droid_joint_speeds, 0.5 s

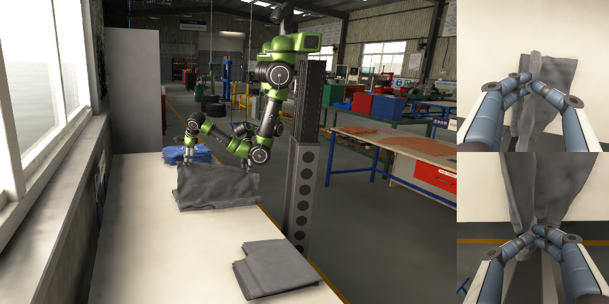R joints -51 -24 127 38 -79 121, 190 41 168, -3 8 -100, 36 -93 -8, 0, tips 0 -6 142, 12 7 144, -12 6 144. L joints -6 4 117 27 -94 122, 513 151 245, 14 13 -98, 37 -93 -7, 0, tips 0 5 141, 12 -9 145, -12 -8 144. Torso joints 758. Base. Camera 292 1636 746, 0 -96 -28, -100 -1 3

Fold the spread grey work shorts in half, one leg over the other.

[-0.01, 0.01, 0.00, -0.01, 0.00, 0.01, 1.00, 0.000, 0.000, 0.000, 0.000, 0.000, 0.000, 0.000, 0.000, 0.000, 0.01, 0.00, 0.00, 0.01, 0.00, -0.01, 1.00, 0.000, 0.000, 0.000, 0.000, 0.000, 0.000, 0.000, 0.000, 0.000, 0.000, 0.001, -0.001, -0.001]
